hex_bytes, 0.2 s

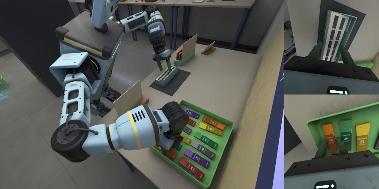R 32 562 206, -12 98 -14, 62 19 76, 34. L 87 518 714, 23 95 -21, 74 -31 -59, 61. Base. Camera 582, -10 72 69, 99 13 0

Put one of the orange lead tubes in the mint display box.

8027FF80C7497F77F3AFB87C8AD703A398177FD720800800800
